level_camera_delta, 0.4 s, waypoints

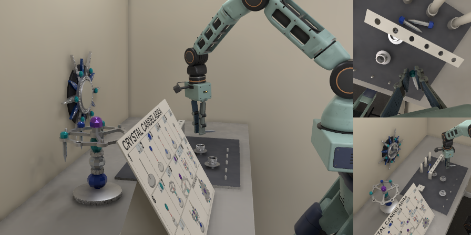R 98 391 1475, 8 100 5, -53 0 85, 18. Base. Camera 1268, 1 23 97, 100 -2 0

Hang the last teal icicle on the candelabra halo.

R462386422478483530494 B500500500
